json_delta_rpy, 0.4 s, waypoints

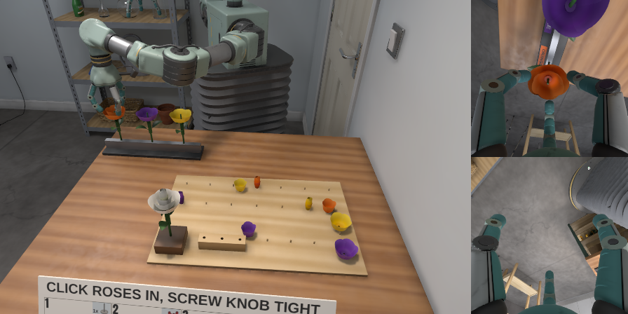R 348 -400 343, 0 0 -100, 0 100 0, 142, tips 0 -82 147, 71 41 147, -71 41 147. L 550 245 176, 0 0 -100, -34 94 0, 66, tips 0 40 147, 36 -21 146, -35 -21 146. Base. Camera 492 1307 672, -28 -76 -58, -94 34 0

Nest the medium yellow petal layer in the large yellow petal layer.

{"right": {"position": {"x": 0.1, "y": 0.0, "z": 0.0}, "rotation": {"roll": 0.0, "pitch": -0.1, "yaw": 0.0}}, "left": {"position": {"x": -10.2, "y": 11.7, "z": 23.9}, "rotation": {"roll": 0.0, "pitch": 0.1, "yaw": 1.0}, "thumb": {"thumb_x": 0.0, "thumb_y": 0.4, "thumb_z": 0.0}, "index": {"index_x": -1.0, "index_y": 0.9, "index_z": 0.1}, "middle": {"middle_x": 0.4, "middle_y": 0.2, "middle_z": 0.0}}}
